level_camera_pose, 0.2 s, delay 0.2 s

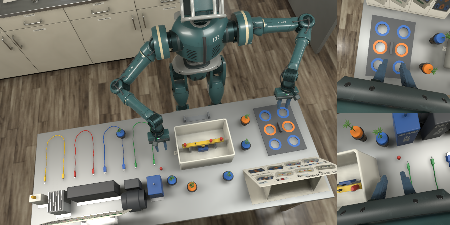R -161 1464 504, 6 93 -37, -99 0 -16, 34. L 506 1434 713, 1 94 -34, -100 -1 -7, 32. Base. Camera 1617, -7 90 44, 100 8 0
R460866376506593463401500484034 L627858428501594466400499493032 B500500500

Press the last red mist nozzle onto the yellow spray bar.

R460866376506593464401500484034 L626858428502594466400499493032 B557470500
